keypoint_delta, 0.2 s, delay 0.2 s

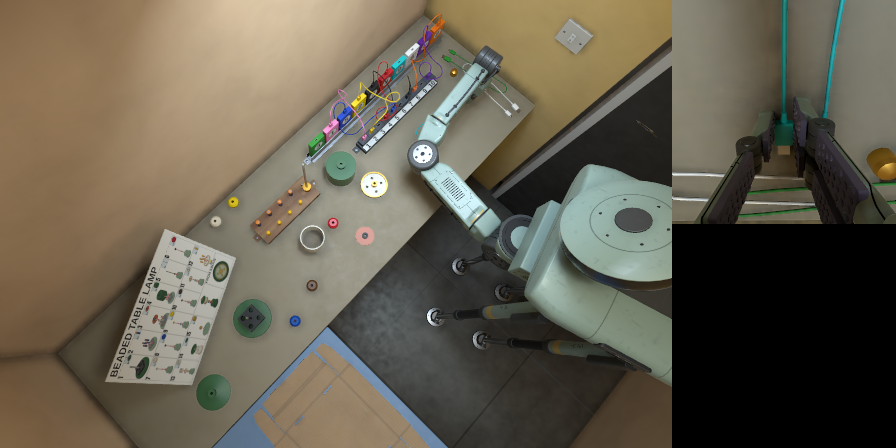R 500 1420 814, 5 100 6, -72 -1 70, 16. Base. Camera 1440, 1 97 23, 100 -1 0

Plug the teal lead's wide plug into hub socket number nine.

R500468500491500510513500488 B500500500
